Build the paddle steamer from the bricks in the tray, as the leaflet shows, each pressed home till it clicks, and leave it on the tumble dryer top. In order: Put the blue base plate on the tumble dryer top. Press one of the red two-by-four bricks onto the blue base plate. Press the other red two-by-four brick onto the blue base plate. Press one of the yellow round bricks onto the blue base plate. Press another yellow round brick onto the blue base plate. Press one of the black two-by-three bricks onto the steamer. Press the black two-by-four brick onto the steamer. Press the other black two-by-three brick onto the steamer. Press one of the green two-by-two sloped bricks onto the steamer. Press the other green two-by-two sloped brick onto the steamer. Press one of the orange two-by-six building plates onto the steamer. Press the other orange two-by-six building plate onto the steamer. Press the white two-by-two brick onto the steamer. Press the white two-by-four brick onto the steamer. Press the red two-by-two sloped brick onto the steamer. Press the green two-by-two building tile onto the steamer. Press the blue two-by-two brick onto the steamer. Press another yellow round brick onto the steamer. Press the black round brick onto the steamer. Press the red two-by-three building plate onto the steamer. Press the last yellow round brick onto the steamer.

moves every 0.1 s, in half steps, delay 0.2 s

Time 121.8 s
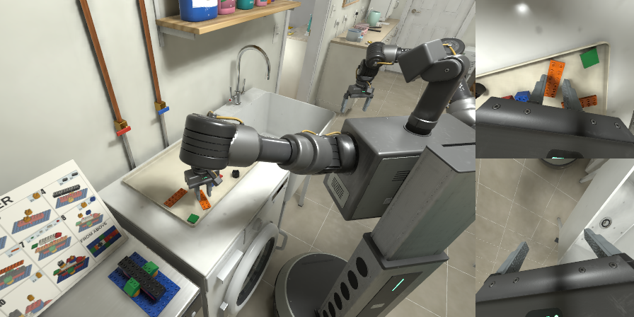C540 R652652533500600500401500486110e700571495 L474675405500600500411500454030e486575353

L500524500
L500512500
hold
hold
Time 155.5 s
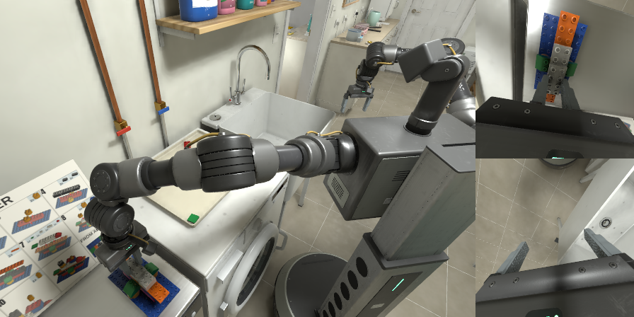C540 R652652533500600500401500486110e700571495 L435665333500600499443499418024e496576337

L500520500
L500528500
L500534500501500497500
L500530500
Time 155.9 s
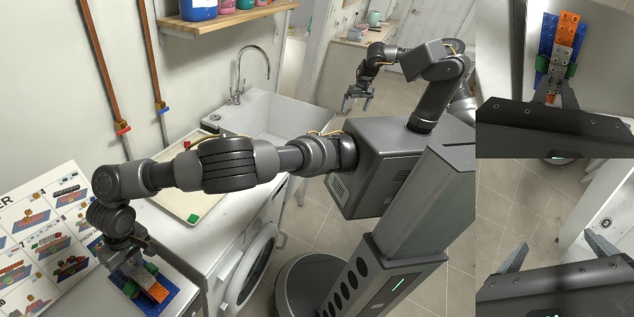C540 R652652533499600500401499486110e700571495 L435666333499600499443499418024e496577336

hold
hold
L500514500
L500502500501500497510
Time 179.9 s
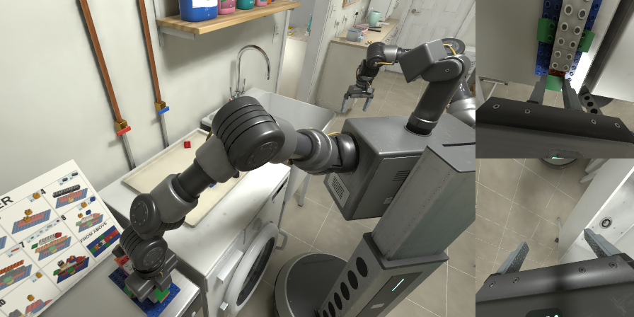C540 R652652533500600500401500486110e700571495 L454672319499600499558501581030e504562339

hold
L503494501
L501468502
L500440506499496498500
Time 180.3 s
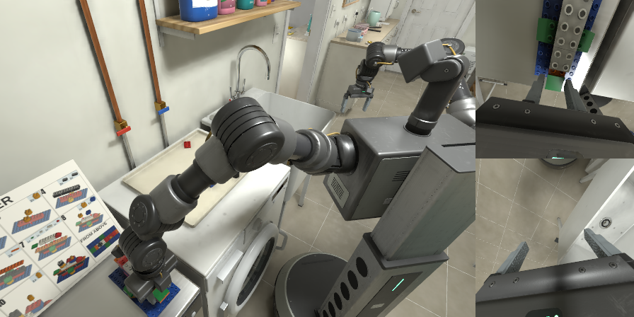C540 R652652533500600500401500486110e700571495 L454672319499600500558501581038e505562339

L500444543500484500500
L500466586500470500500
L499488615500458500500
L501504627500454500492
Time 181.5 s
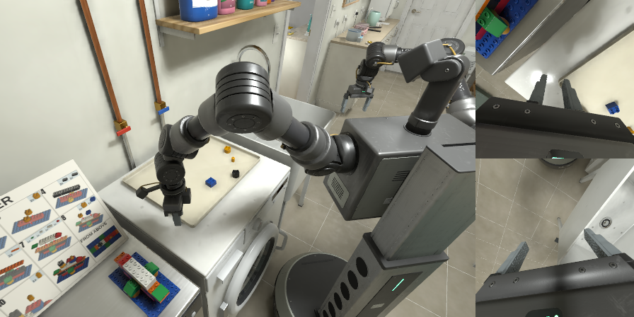C540 R652652533500600500401500486110e700571495 L458665372500600499494501600030e502552354

L540516622502452499500
L542516621500452500500
L542514615500454500500
L542512606500458500500
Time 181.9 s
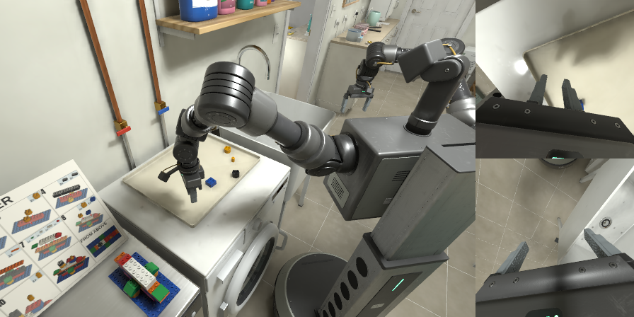C540 R652652533500600500401500486110e700571495 L466668400500600499457501590030e494555363

L539512588502464499500
L535512570502470499500
L523516547502480499500
L513520527502488499500
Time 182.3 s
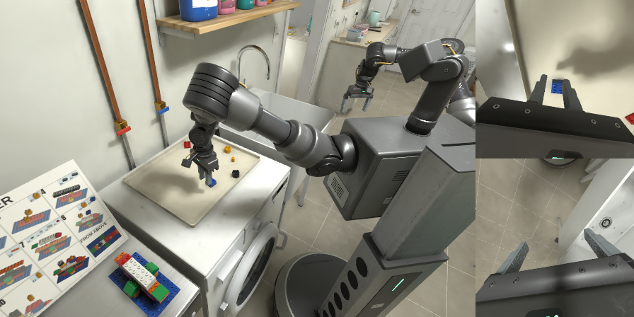C540 R652652533500600500401500486110e700571495 L475671423500600499432501573030e486561377

L505516513
L501508504
L500502500500500500500
hold
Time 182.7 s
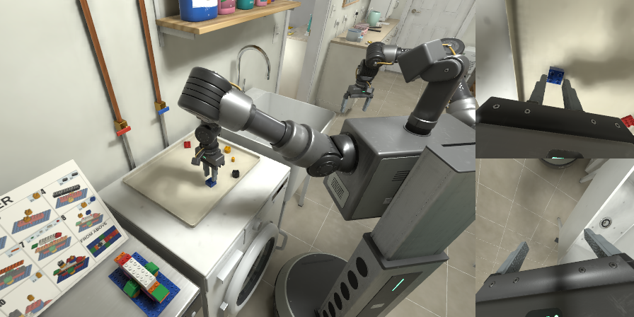C540 R652652533500600500401500486110e700571495 L478675430501600500424501566030e482565382

hold
hold
L500510500
L500518500
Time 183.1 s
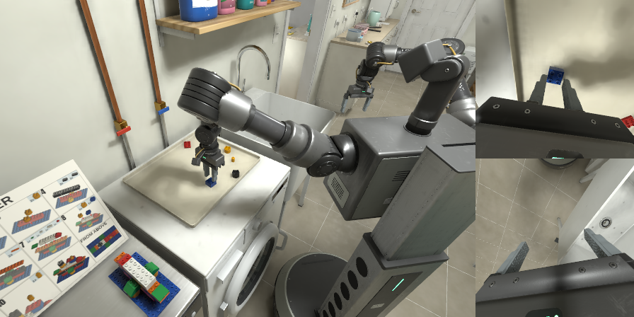C540 R652652533500600500401500486110e700571495 L478675430501600500424501566030e482565382

L500518500
L500512500
L500506500
hold
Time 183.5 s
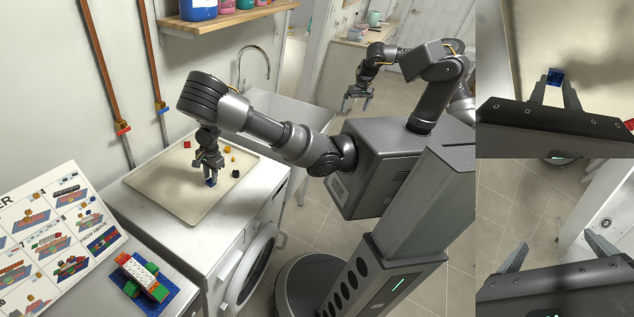C540 R652652533500600500401500486110e700571495 L478678430501600500425501566030e481567383

L500500500
L500500500501500502469
hold
L500500500500500500500
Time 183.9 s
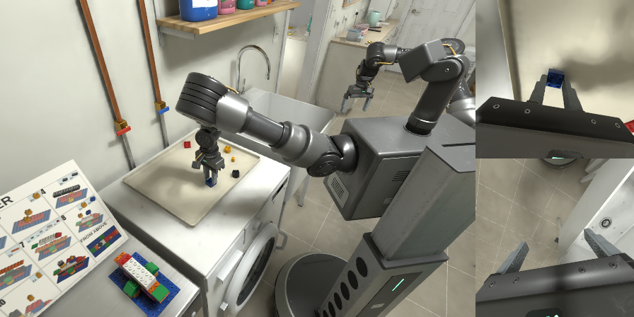C540 R652652533500600500401500486110e700571495 L478679430500600500425500566030e480568383

hold
hold
hold
L502464499
L497432493500496500500
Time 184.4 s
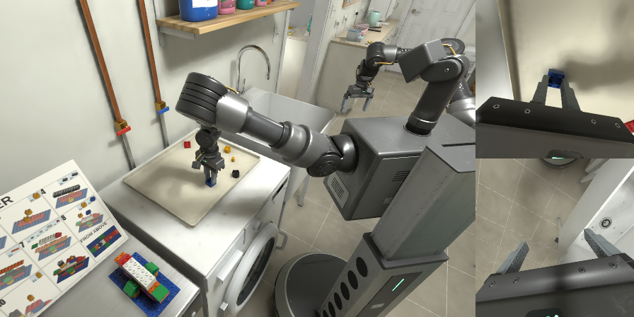C540 R652652533500600500401500486110e700571495 L478679430500600500424500566024e480568383

L481432458500478500500
L463452418500458500500
L450470391500446500500
L442480381500442500500
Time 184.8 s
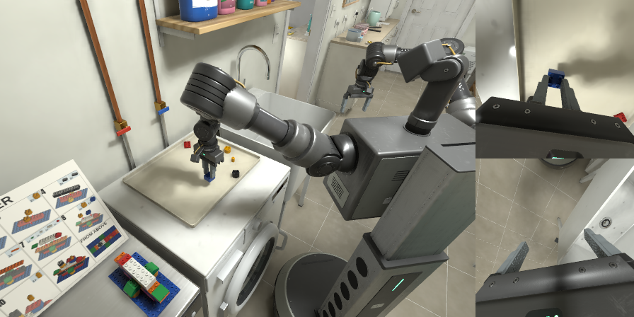C540 R652652533500600500401500486110e699571495 L477669426500600500420500561024e486560377

L442484381500442500500
L444482382498440501500
L446482382498440501500
L444484382498440501500
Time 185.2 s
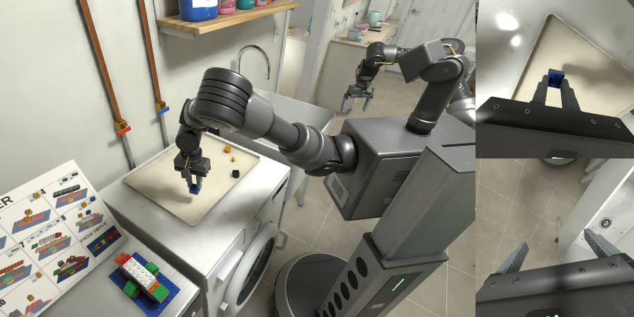C540 R652652533500600500401500486110e700571495 L465664403500600501403500524024e494557360

L442484383498442501500
L442484383500442500500
L442484381500440500500
L444484382498440501500
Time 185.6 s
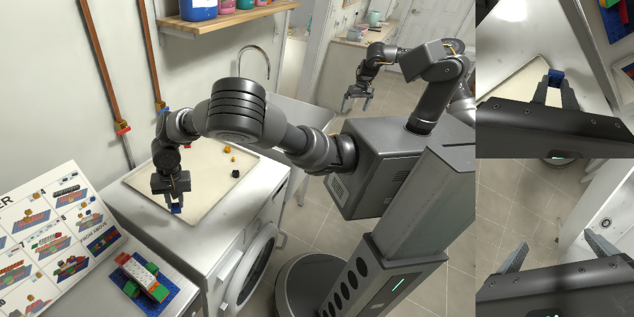C540 R652652533500600500401500486110e700571495 L453660378500600500402500480024e500557349

L445488384498442501500
L449494393500446500500
L454496406498454501500
L461500425498462501500
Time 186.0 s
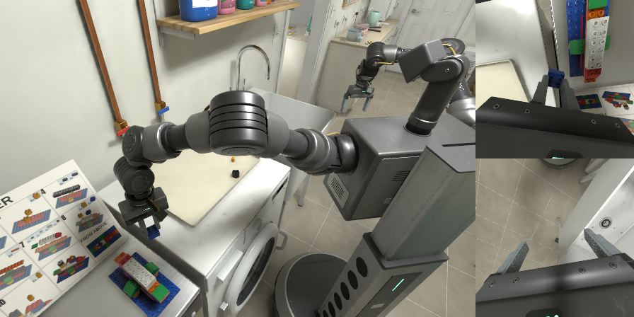C540 R652652533500600500401500486110e700571495 L441657353500600501419501441024e500561344

L474508450498474501500
L486516471498484501500
L495514487
L499508496500498500500
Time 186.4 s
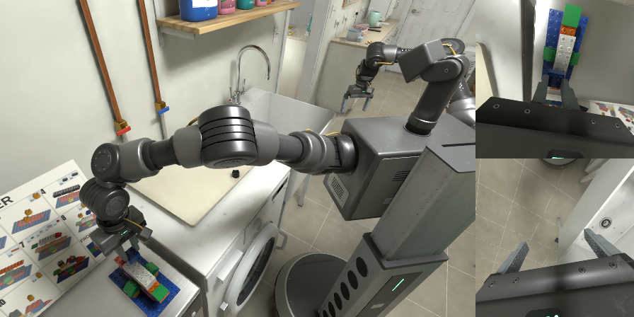C540 R652652533500600500401500486110e700571495 L433657338500600501438501421024e495568344

hold
hold
hold
hold
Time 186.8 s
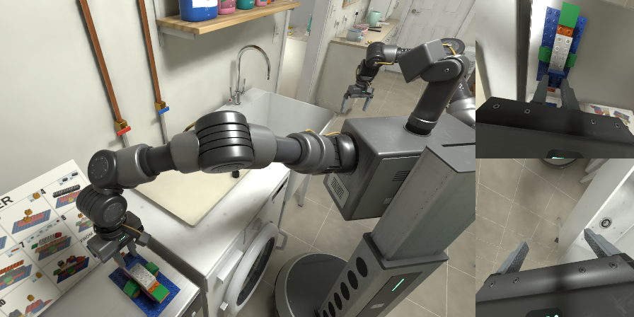C540 R652652533500600500401500486110e700571495 L432659335500600500442500418024e494570344

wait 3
L500502500
L500504500
L500506500
L500506500
L502506499
L502508499
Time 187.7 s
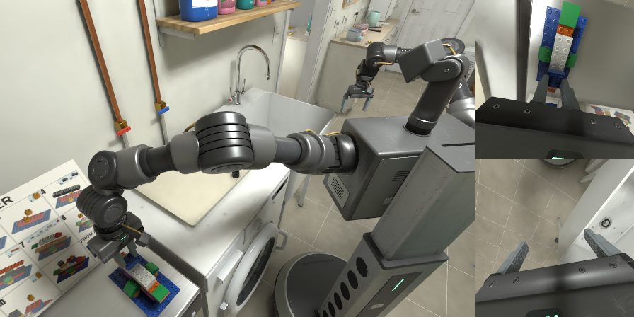C540 R652652533500600500401500486110e700571495 L432660335500600500442500418024e494570343

L500512500
L500514500
L500520500
L498526501499502498500
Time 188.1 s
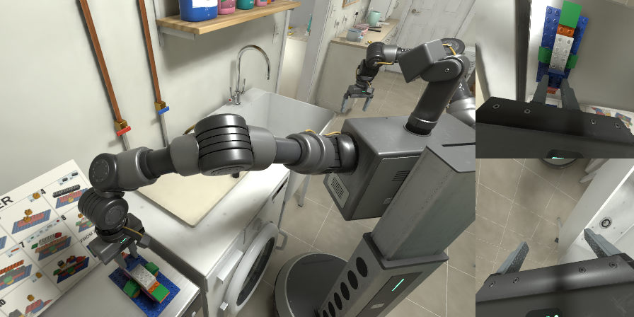C540 R652652533500600500401500486110e700571495 L432661335500600501442500418024e494571343

hold
hold
hold
L500512500
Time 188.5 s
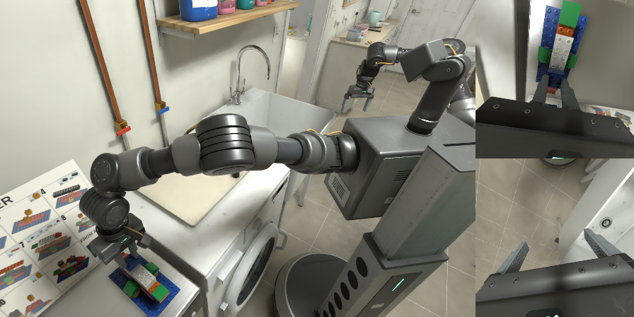C540 R653652533499600500401499486110e700571495 L432661335499600500442499419024e494571343

L500502500501500497510
L500500500501500497506
hold
L503500501
L503498501
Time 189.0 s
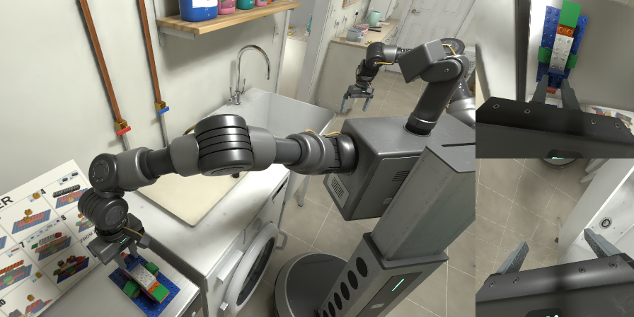C540 R652652533500600500401500486110e699571495 L432661335500600501442501419032e494571343

L500494500
L500490500
L500492500
hold
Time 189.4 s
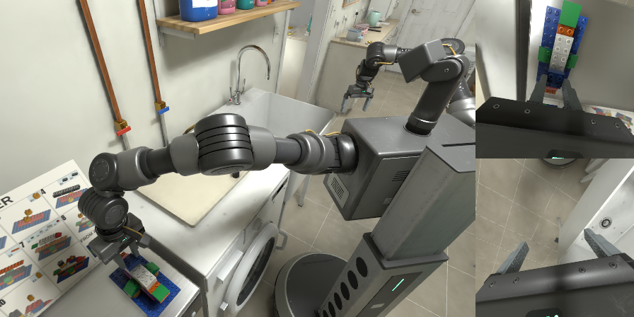C540 R652652533500600500401500486110e700571495 L432661335500600501442501419030e494571343

hold
L500500500498500501482
hold
L500500500500500500500
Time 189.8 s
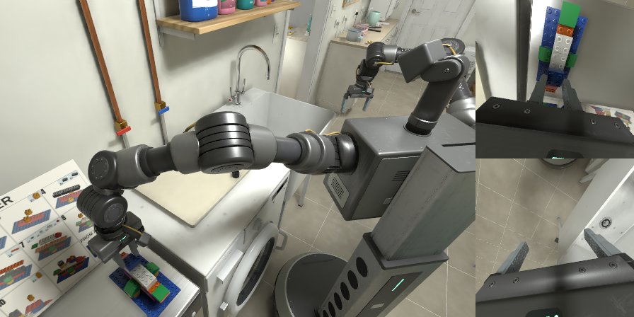C540 R652652533500600500401500486110e700571495 L432660335500600501442501419030e494570343

hold
hold
hold
hold
